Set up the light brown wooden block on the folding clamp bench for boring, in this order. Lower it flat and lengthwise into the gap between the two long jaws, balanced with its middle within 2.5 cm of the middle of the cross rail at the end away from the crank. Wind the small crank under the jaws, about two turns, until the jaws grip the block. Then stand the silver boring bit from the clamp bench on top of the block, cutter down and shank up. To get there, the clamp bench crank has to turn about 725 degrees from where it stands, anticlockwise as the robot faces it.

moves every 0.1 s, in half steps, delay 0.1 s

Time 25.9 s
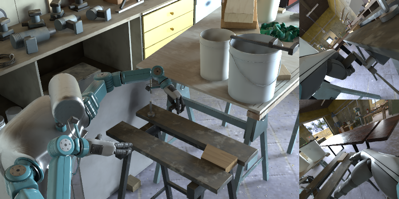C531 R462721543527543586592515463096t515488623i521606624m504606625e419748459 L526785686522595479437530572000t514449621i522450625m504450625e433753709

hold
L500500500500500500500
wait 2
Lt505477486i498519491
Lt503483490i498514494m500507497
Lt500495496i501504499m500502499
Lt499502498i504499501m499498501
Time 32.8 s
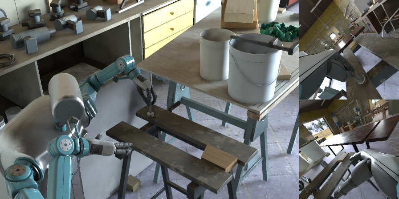C531 R462721543527543586592515463096t515488623i521606624m504606625e419748459 L491755661521596482428528563000t515460624i521449625m503444626e413759710

L500490500
L500478500
L504464495
L510456488
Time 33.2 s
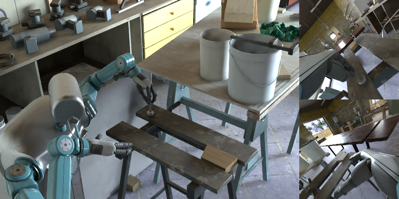C531 R462721543527543586592515463096t515488623i521606624m504606625e419748459 L491752661521596482428528563000t515460624i521449625m503445626e414759710

L520464475499498502500t501492498
L533478458499496502500t501491497i499504498
L551490440501496502500t501490497i499505498m501505497
L561496428501496502500
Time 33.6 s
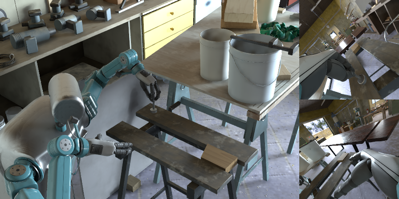C531 R462721543527543586592515463096t515488623i521606624m504606625e419748459 L496746654520596482426527562000t516459624i521450625m503444626e423753711

L565498419502494501500
L566496417502494501500
L568496418501494502500
L568496418501494502500
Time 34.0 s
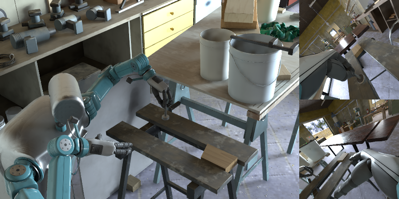C531 R462721543527543586592515463096t515488623i521606624m504606625e419748459 L510746638519597485424524560000t515459624i521450625m504444626e441744708

L568498416502494501500
L568498416502494501500e591472445
L568496418502494501500e583470437
L568494418502494501500e576468433
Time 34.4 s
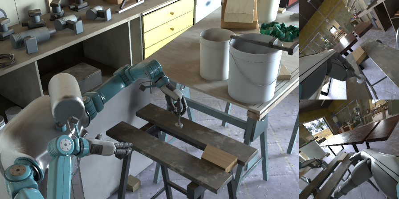C531 R462721543527543586592515463096t515488623i521606624m504606625e419748459 L524745620517598487421522557000t515459624i521450625m504444626e462738697

L568496418501494502500e572472425
L570498418501494502500
L570496418502494501500
L570496418502494501500
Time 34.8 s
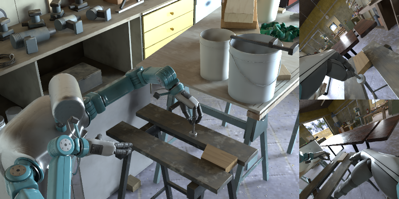C531 R462721543527543586592515463096t515488623i521606624m504606625e419748459 L538745603515598489418519554000t515459624i521450625m504444626e477733682

L567496420504494501500
L566498424504494501500
L558496431502494501500
L550498444500494500500
